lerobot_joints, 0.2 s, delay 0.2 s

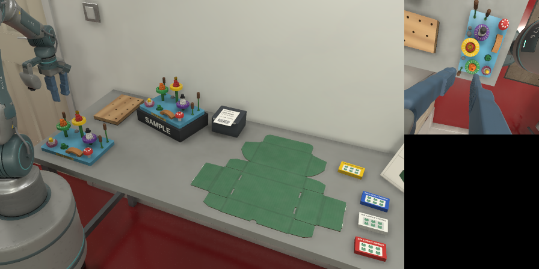R joints -28 12 116 1 52 -63, 421 205 201, -1 0 -100, -100 -1 1, 33. Torso joints 134. Base. Camera -438 -874 901, 73 37 -57, 45 -89 -1
{"j1.pos": -27.5, "j2.pos": 11.6, "j3.pos": 116.3, "j4.pos": 0.5, "j5.pos": 52.2, "j6.pos": -63.4, "grip.pos": 36, "t1.pos": 133.6, "forward.pos": 0.0, "left.pos": 0.0, "turn_left.pos": 0.0}

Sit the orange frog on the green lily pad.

{"j1.pos": -27.4, "j2.pos": 10.4, "j3.pos": 114.5, "j4.pos": 0.2, "j5.pos": 54.7, "j6.pos": -63.2, "grip.pos": 36, "t1.pos": 133.6, "forward.pos": -0.1, "left.pos": 0.2, "turn_left.pos": 0.0}
